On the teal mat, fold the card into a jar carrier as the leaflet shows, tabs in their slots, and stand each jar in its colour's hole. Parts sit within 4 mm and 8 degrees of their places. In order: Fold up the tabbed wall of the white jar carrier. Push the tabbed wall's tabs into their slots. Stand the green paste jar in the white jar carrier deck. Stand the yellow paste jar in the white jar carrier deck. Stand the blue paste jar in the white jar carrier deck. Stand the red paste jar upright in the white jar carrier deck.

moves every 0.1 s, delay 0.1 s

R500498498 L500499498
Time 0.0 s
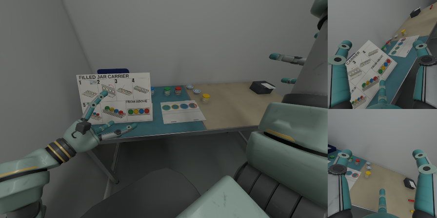C540 R606528346480507598597514519142t500418647i571541647m429541647e566480303 L457569320550507586585512449142t500582647i571459647m429459647e402624242 E470540

R499496498 L500496499
R499489498e499492502 L500490499e500491500
R499480498e499483502 L499480499e500482500
R500472498e498475502 L499471498e499474501
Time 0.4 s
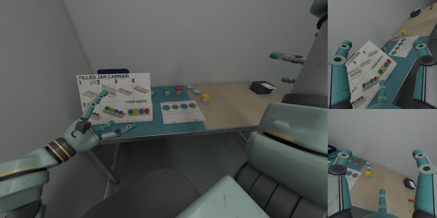C540 R606527345480507598597514519142t500418647i571541647m429541647e566481303 L457569320550507586585512449142t500582647i571459647m429459647e402624243 E470540

R500469498e497474502 L500468498e498471503
R500469498e496475502 L500469498e498471503
R500471499e497475502 L500472498e499474501
R500474499e499476502 L500475498e500476499
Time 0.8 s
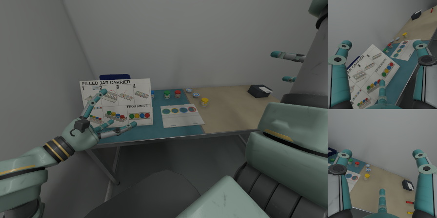C540 R606526345480507598597514519142t500418647i571541647m429541647e565481303 L457567320550507586585512449142t500582647i571459647m429459647e401624244 E470540

R499479499e502477502 L500479498e503480495
R499487498e504483502 L500487499e504488494
hold
hold
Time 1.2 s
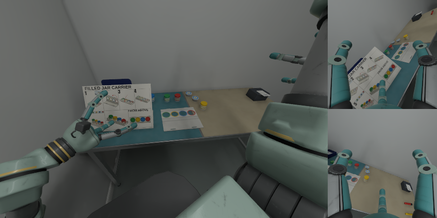C540 R606528346480507598597514519142t500418647i571541647m429541647e566481303 L457569320550507586585512449142t500582647i571459647m429459647e402624243 E470540

hold
hold
L499498498
hold
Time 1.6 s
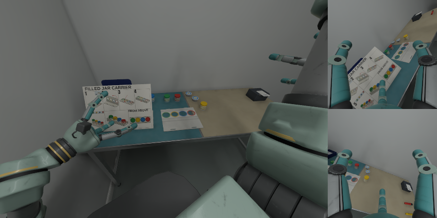C540 R606528346480507598597514519142t500418647i571541647m429541647e566480303 L457569320550507586585512449142t500582647i571459647m429459647e402624242 E470540

B502496495
R500498498 B505488485
B509479472
B512470461
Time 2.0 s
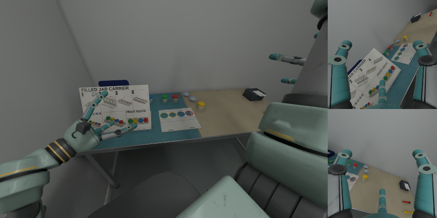C540 R607527346480507598597514519142t500418647i571541647m429541647e568480304 L457569320550507586585512449142t500582647i571459647m429459647e403624243 E470540

B515461450
B518454441
B520448433
B521443428
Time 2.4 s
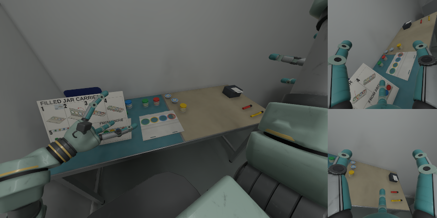C540 R607528346480507598597514519142t500418647i571541647m429541647e563481303 L457569320550507586585512449142t500582647i571459647m429459647e400624237 E470540

B522440424
B522439421
B522438420
B522440423
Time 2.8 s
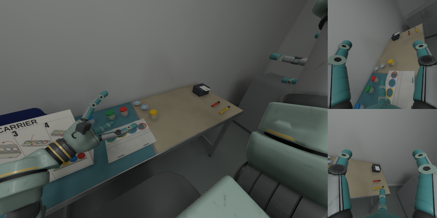C540 R607528345480507598597514519142t500418647i571541647m429541647e563480301 L457569320550507586585512449142t500582647i571459647m429459647e400624236 E470540

B521443427
B520447432
B518453439
B516460449
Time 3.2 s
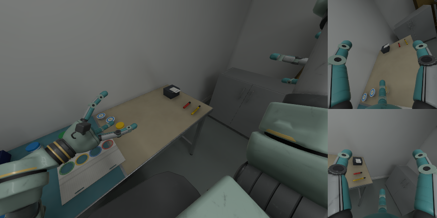C540 R606528345480507598597514519142t500418647i571541647m429541647e563480301 L457569319550507586585512449142t500582647i571459647m429459647e399624236 E470540

B513468459
B509477470
B505487482
hold
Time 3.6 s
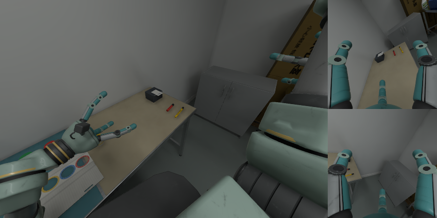C540 R606529345480507598597514519142t500418647i571541647m429541647e564480301 L456569319550507586585512449142t500582647i571459647m429459647e400624239 E470540

hold
hold
hold
hold
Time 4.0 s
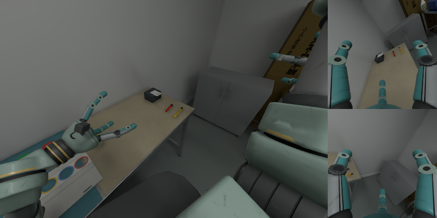C540 R606528345480507598597514519142t500418647i571541647m429541647e567480303 L457569320550507586585512449142t500582647i571459647m429459647e402624242 E470540

hold
hold
hold
hold
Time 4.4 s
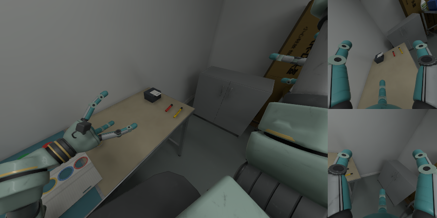C540 R606528346480507598597514519142t500418647i571541647m429541647e566480303 L457569320550507586585512449142t500582647i571459647m429459647e401624242 E470540

hold
hold
hold
E504500
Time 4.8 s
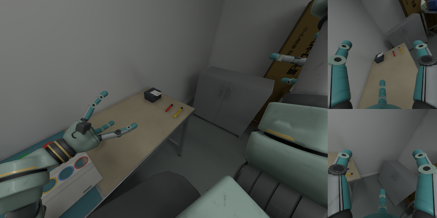C540 R606528346480507598597514519142t500418647i571541647m429541647e567480303 L457569320550507586585512449142t500582647i571459647m429459647e402624242 E470540

E522502
E551506
E586510
E616513
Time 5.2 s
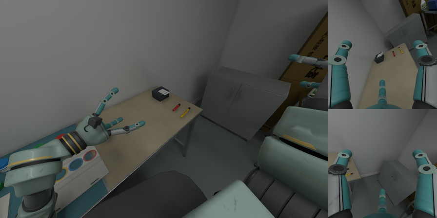C541 R620528332492507599599514507142t500418647i571541647m429541647e575480295 L468569324560507580579512439142t500582647i571459647m429459647e404624254 E477540

E634515
E638516
E628515
E603512
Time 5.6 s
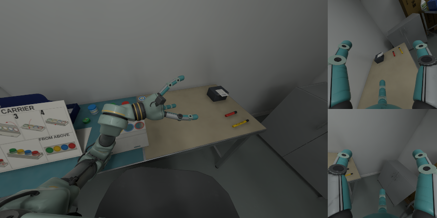C544 R657527254545507589588514454142t500418647i571541647m429541647e599479246 L524567327593507536535512407142t500582647i571459647m429459647e432622301 E509544

E568507
hold
hold
hold
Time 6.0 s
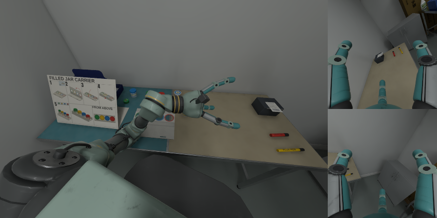C546 R658526208569507572571514431142t500418647i571541647m429541647e600478217 L552567317599507507506512401142t500582647i571459647m429459647e456622318 E526546

hold
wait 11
L493503507499500504500t500498500i498501500m502501500
L487508516498500508500t500490500i491505500m509505500
L477514526497500514500t500488500i490506500m510506500
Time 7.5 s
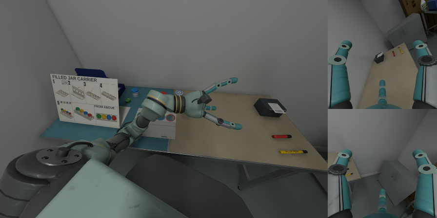C546 R657526206570507571570514430142t500418647i571541647m429541647e600478216 L552567317599508506505512401142t500581647i570459647m430459647e457621319 E526546

L469519531496500518500t500490500i490506500m510506500
L461524539495500523500t500493500i491505500m509505500e445458527
L457528545494501526500t500494500i490506500m510505500e445455523
L454530550494501529500t500495500i490506500m510505500e450451520
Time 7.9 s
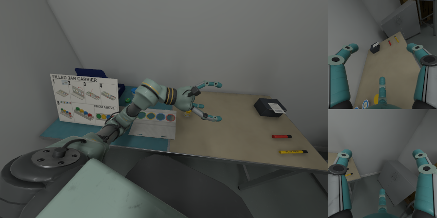C546 R657526206570507571570514430142t500418647i571541647m429541647e600478216 L543575327596529505503508400118t500568647i558467647m442467647e441610328 E526546

L453531551494501529500t500494500i490506500m509506500e458450517
L453531551494500530500t500493500i490506500m509506500e468455514
L454532551493500530500t500492500i490506500m510506500
L454532552493500530500t500492500i490506496m510506497
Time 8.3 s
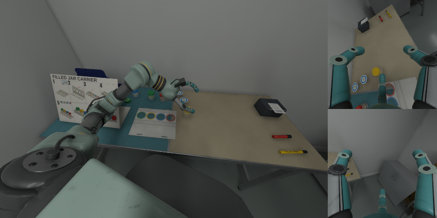C546 R657526206570507571570514430142t500418647i571541647m429541647e600478216 L527587345580560501501501400094t500560647i545474647m454474647e425594334 E526546

L455533552493500530500t500491499i490506491m510506492
L455533552494500530500t500491500i489506487m510506489e507470513
L455534551494500530500t500490498i491505490m510505489e515475513
L456535550494500530500t500488492i496502494m504502494e524479514
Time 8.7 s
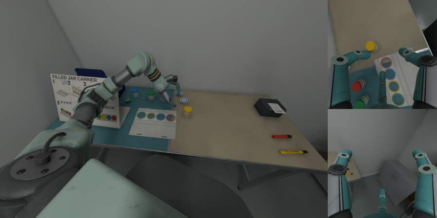C546 R657526206570507571570514430142t500418647i571541647m429541647e600478215 L510600363554584494501493400066t500549646i531482638m468482639e422581338 E526546

L458537548495501529500t500488489i498501498m503502497
L462541544495501526500t500489490m499500500
L467545538496500523500t500492499i494503498m505503497
L477548526498500516500t500503503i499500500m501500499
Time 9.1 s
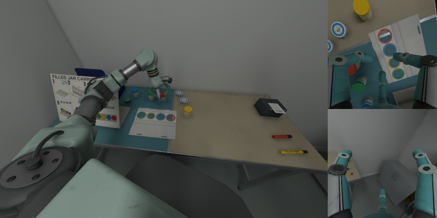C546 R657526206570507571570514430142t500418647i571541647m429541647e600478215 L496612378526596488504486401049t500535637i527485633m473484633e431575342 E526546

L487548514499500510500t500501499i501500500
L495542505t500499495i502499500m500500501
L499531501t500495496i494504497m507504497
L500517499t500500499i501500500m499500500
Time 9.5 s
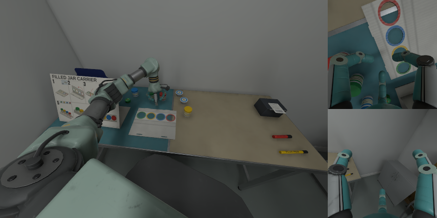C546 R657526206570507571570514430142t500418647i571541647m429541647e600478215 L487630387507598483506483402045t500532635i525485632m474485632e438579343 E526546

Lt500499499i499501500m501501500
L500501499501500500500t500500499i504498502m496498502
L499499499
hold
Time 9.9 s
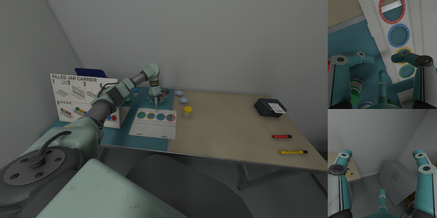C546 R657526206570507571570514430142t500418647i571541647m429541647e600478215 L487635388507598484506483402041t500530633i524486632m476486632e439582342 E526546

Rt500501500
Rt500517507i493496504m507496504
Rt500550510i476489509m523487509
Rt500579501i456478510m542475510
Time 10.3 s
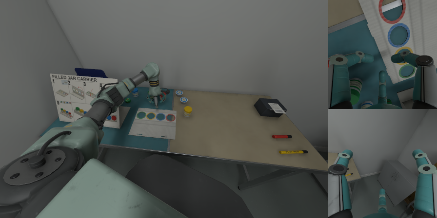C546 R657526206570507571570514430142t500423649i570540647m430540647e600478215 L487635388507598484506484402044t500530633i526485633m474485633e439582342 E526546

Rt500592478i456479506m542475506
Ri463481500m535479500
Rt500530483
Ri493496499m507496499
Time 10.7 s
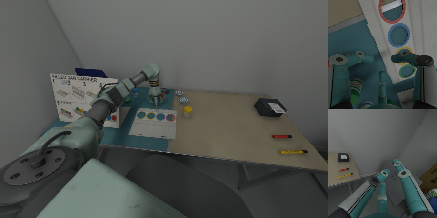C546 R657526206570507571570514430038t500522639i524518657m474514657e600478215 L487635388507598484506484402044t500530633i526485633m474485633e439582342 E526546

Rt500499500i497498497m503498497
Rt500491505i495495486m505497486
Rt500479511i495494467m504498467
Rt500476511i504499459m500501459
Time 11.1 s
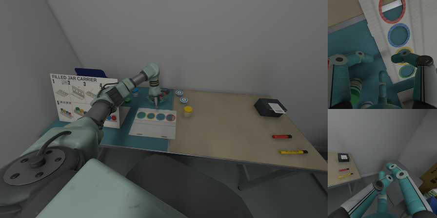C546 R657526206570507571570514430021t500526635i511510651m487507651e600478215 L487635388507598484506484402044t500530633i526485633m474485633e439582342 E526546

Rt500483507i507503471m494504469
Rt500487507i503504483m497505482
Rt500491504i503502493m496503497
Rm498501498
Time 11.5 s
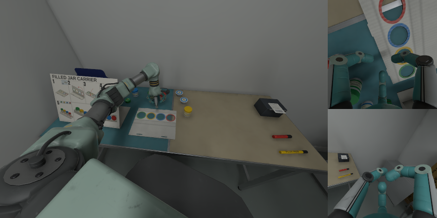C546 R657526206570507571570514430009t500505645i514508612m486508610e600478215 L487635388507599484506484402044t500530633i526485633m474485633e439582342 E526546

Rt500496501i501501497
hold
R499500498499500500500
R499502497497501500500
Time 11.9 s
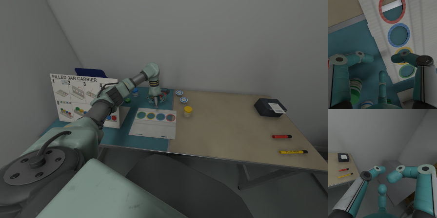C546 R657526206570507571570514430009t500500647i516510608m484509609e600478215 L487635388507598484506484402044t500530633i526485633m474485633e439582342 E526546

R499504496495501500500
R499505496494502500500
R500507495493502500500
R500509493491502500500
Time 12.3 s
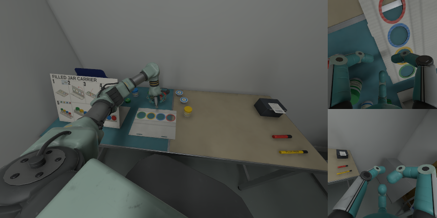C546 R657527205571510570569511429009t500500647i516510608m484509609e601478216 L487635388507599484506484402044t500530633i526485633m474485633e439582342 E526546

R499510492489502501500
R499511491487502501500
R498512489485503501500e512511518
R498514488483503500500e514513519
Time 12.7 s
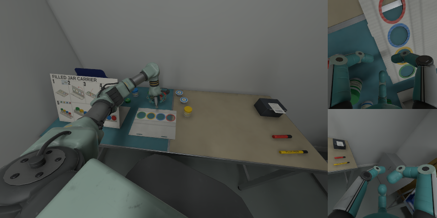C546 R657532203572521566567500426009t500500647i516510608m484509609e603480219 L487635388507599484506484402044t500530633i526485633m474485633e439582342 E526546

R498514486481503501500e515515520
R497515485480502501500e514516520
R496514483478502502500e514517521
R495514481477502502500e515519521
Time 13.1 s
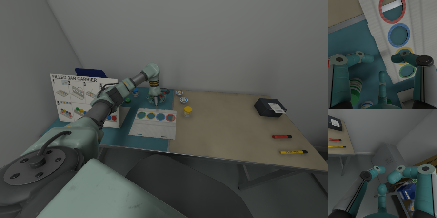C546 R657538198574536557565483426009t500500647i516510608m484509609e607485225 L487635387507598484506484402044t500530633i526485633m474485633e439582342 E526546

R494513480475502502500e516521523
R492512478473502502500e517523523
R491511477471502503500e516525524
R490509475470501504500e517527523
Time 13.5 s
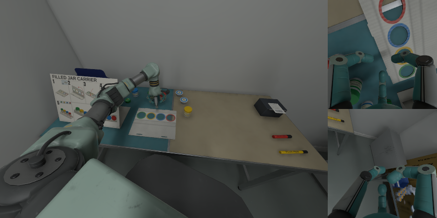C546 R655544190574553541564462433009t500500647i516510608m484509609e612491231 L487635388507599484506484402044t500530633i526485633m474485633e439582342 E526546

R489506474468500505500e517530523
R487502473467500506500e517533523
R485499472465499507500e517535523
R484496473464499508500e517538522
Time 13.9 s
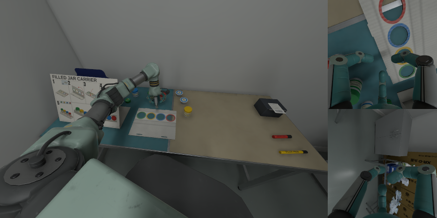C546 R651546180571569516566443451009t500500647i516510608m484509609e618500238 L487635387507598484506484402044t500530633i526485633m474485633e439582342 E526546

R483491474463499509500e516540521
R482487475462498510500e516542520
R481482477460498511500e515545518
R480477480459498513500e515548515
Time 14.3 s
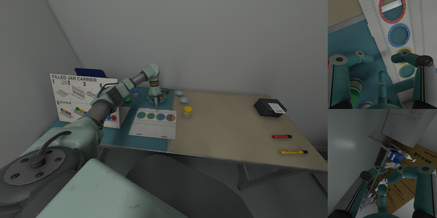C546 R645544170563576483574435481009t500500647i516510608m484509609e624513244 L487635387507599484506484402044t500530633i526485633m474485633e439582342 E526546

R480472483459498514500e515550513
R479468488458498516500e513551511
R480464493457499517500e511553510
R480461500456500519500e509555507
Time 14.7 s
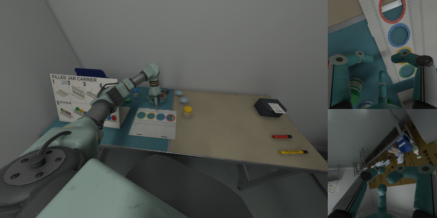C546 R638534164551568447584448515009t500500647i516510608m484509609e629529248 L487635387507599484506484402044t500530633i526485633m474485633e439582342 E526546

R480458507456500520500e508555504
R481456515456501521500e507556500
R482454522455503522500e505556496
R484455531455504523500e505559492
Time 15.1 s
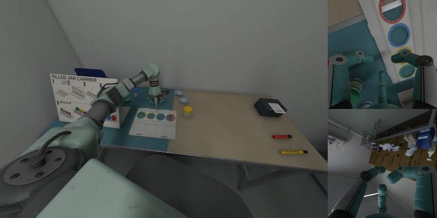C546 R631518166537541417593484534009t500500647i516510608m484509609e632547249 L487635387507599484506484402044t500530633i526485633m474485633e439582342 E526546

R486456541454506523500e502558489
R487460550454507523500e501557484
R487464560453509523500e499556481
R487469569452511521500e498554476
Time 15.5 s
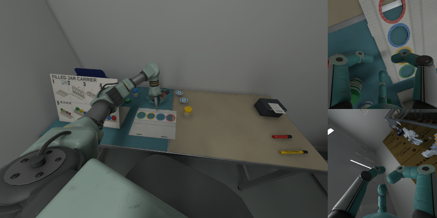C546 R626504178527503404594523527009t500500647i516510608m484509609e633566246 L487635387507599484506484402044t500530633i526485633m474485633e438582342 E526546

R487477579451512519500e496552472
R486487587450513516500e495549467
R483499595449513514500e494546463
R481513600447513511500e493542458
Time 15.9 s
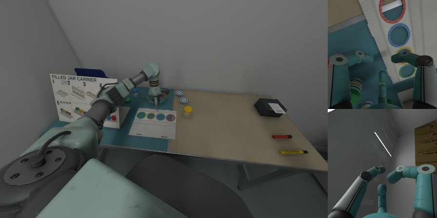C546 R621494206519452414586551491009t500500647i516510608m484509609e633584236 L487635387507599484506484402044t500530633i526485633m474485633e438582341 E526546

R477529604446512508500e493538455
R472547605444511504500e492534452
R464565605442509499500
R451580603441504493500
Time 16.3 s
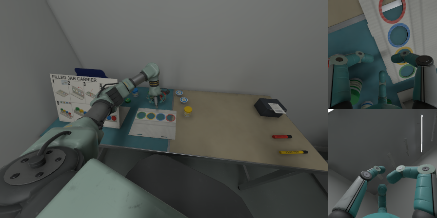C546 R612504249516407466574534443009t500500647i516510608m484509609e630598221 L487635387507598484506484402044t500530633i526485633m474485633e438582341 E526546

R438583593446496487500e486524467
R429573577455488484500e486521484
R427556562465482483500e487518499
R428541550472479483500e489514511
